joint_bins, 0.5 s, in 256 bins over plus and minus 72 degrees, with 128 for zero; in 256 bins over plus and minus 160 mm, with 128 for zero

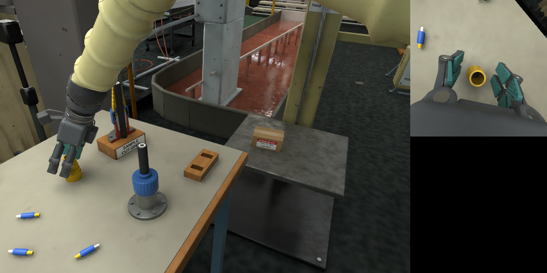R joints 110 0 3 63 30 -33 109, 1013 -132 56, 29 31 -91, 74 -67 1, 69. Torso joints 675. Camera 346 19 513, 60 -60 -53, -69 -72 4

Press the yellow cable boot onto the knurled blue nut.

125 128 128 127 128 129 127 156 128
